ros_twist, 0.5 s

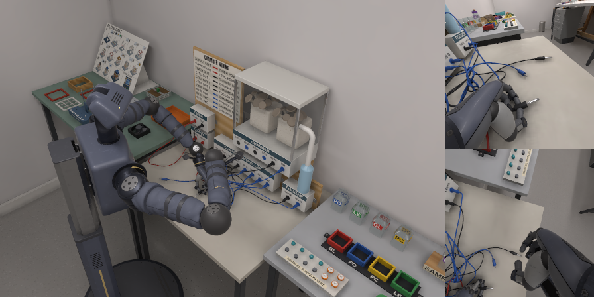R 414 -201 1030, 18 60 -78, 0 -79 -61, 9, tips 18 30 106, 18 64 108, 7 43 74, -10 40 66, -22 39 60. L 435 43 797, -41 -21 -89, -44 90 -1, 0, tips 18 -36 105, 19 -58 107, 7 -45 63, -10 -43 56, -22 -42 51. Base. Camera -142 -1209 2133, 39 69 -61, 88 -48 1

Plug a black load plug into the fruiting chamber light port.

right_twist: {linear: {x: 0.000, y: 0.000, z: 0.000}, angular: {x: 0.00, y: 0.00, z: 0.00}}
right_gripper: {position: 0.009}
right_thumb: {thumb_x: 0.000, thumb_y: 0.000, thumb_z: 0.000}
right_index: {index_x: 0.000, index_y: 0.000, index_z: 0.000}
right_middle: {middle_x: 0.000, middle_y: 0.000, middle_z: 0.000}
right_ring: {ring_x: 0.000, ring_y: 0.000, ring_z: 0.000}
right_little: {little_x: 0.000, little_y: 0.000, little_z: 0.000}
left_twist: {linear: {x: 0.023, y: 0.021, z: 0.123}, angular: {x: 0.02, y: -0.01, z: -0.73}}
left_gripper: {position: 0.000}
left_thumb: {thumb_x: -0.005, thumb_y: 0.018, thumb_z: 0.017}
left_index: {index_x: -0.005, index_y: -0.016, index_z: 0.016}
left_middle: {middle_x: 0.000, middle_y: -0.001, middle_z: -0.003}
left_ring: {ring_x: 0.000, ring_y: 0.000, ring_z: 0.000}
left_little: {little_x: -0.001, little_y: -0.002, little_z: -0.002}
cmd_vel: {linear: {x: 0.000, y: 0.000}, angular: {z: 0.000}}
